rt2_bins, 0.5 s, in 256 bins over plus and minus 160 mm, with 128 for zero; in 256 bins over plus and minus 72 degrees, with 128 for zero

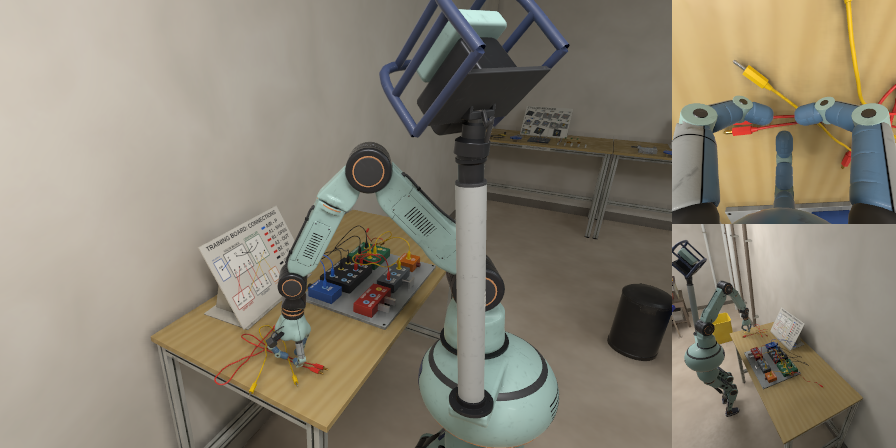R 388 200 863, 4 2 -100, 87 -50 3, 24, tips 0 -20 132, 17 10 132, -17 10 132. Base. Camera -203 926 1661, 48 -78 -39, -85 -53 0

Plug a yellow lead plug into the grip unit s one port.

0 126 128 125 146 156 121 216 128 126 129 130 129 130 126 129 131 128 128 128
